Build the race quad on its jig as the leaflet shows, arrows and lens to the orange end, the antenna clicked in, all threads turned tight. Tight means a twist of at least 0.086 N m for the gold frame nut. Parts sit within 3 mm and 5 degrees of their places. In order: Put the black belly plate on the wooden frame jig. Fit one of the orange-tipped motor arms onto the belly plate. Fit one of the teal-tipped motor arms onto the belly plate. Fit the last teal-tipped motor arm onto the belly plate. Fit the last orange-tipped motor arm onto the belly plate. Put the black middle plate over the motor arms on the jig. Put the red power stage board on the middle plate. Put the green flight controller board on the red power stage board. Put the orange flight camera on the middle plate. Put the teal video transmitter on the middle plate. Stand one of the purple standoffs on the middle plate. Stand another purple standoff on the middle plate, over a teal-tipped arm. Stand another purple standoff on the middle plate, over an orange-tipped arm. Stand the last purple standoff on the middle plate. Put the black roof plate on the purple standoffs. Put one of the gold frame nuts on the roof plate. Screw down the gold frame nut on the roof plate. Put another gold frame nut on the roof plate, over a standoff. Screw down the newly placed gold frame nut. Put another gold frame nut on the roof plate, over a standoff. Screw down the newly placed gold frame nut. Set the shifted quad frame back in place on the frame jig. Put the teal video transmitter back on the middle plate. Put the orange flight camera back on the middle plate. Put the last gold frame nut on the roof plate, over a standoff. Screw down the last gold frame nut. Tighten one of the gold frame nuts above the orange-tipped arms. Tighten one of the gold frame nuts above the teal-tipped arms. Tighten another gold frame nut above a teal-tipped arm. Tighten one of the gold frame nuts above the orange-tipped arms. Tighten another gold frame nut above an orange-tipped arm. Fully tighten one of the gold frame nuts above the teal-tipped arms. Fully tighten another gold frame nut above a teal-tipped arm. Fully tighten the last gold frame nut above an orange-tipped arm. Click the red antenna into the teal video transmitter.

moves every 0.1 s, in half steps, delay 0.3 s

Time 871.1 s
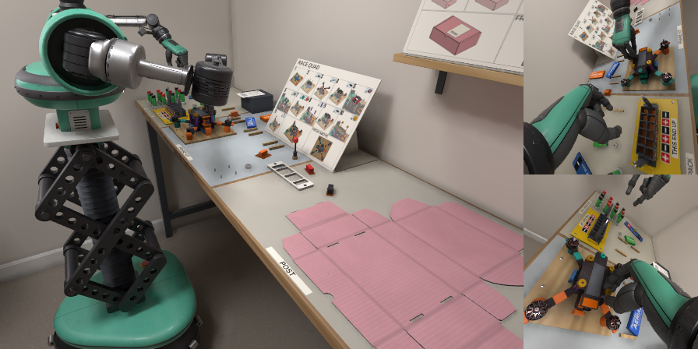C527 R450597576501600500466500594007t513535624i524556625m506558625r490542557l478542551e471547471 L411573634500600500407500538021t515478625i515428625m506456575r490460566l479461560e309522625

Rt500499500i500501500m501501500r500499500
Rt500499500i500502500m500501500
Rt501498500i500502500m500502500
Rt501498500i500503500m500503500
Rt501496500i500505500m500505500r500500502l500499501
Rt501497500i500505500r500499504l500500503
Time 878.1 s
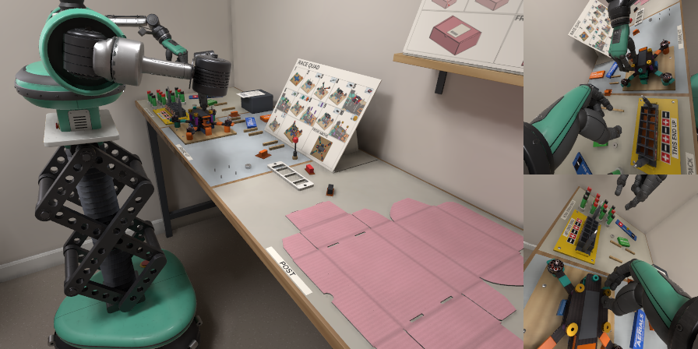C527 R442596589500600500480500598019t516530624i523564625m506564625r490540563l479539558e469545484 L411573634500600500407500538021t515478625i515428625m506456575r490460566l479461560e309522625

R498502499i500496500m500495500r500500501
Rt500499500i500495500m500496500
R500502500t501508498i500498499m500498499r500500499
Rt502520493i499493497m500493496r500500497l500500498
R500500500500504500500t502521492i499493496m499492495l501500497
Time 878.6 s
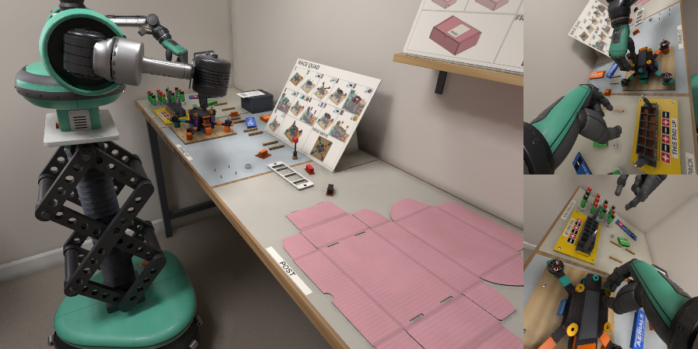C527 R442596589500600500480500598012t515533625i523560625m506559625r490540566l479539559e469545484 L411573634500600500407500538021t515478625i515428625m506456575r490460566l479461560e309522625

R500500500500526500500t502515494i499496498m499494497r500500497
R499498502500548500500t502518493i499495498m500492496r500500497l501501497
R501498503500560500500t503520492i499493498m500490495r500500497
R501500503500558500500t503523491i498492497m500487494r500500497l500500498
